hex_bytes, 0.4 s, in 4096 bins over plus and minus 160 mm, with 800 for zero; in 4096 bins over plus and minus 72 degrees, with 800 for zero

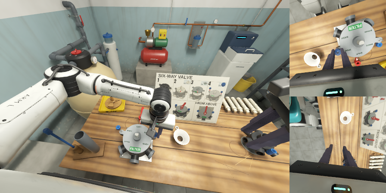R 335 309 120, 0 100 0, 34 0 94, 42. L 51 483 201, 0 100 0, -97 0 24, 24. Base. Head 9 46. Camera 588, 0 72 69, 100 0 0

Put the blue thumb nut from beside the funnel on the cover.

800800800800800800ABC8048098037FB7FDD13FFF800800800800800
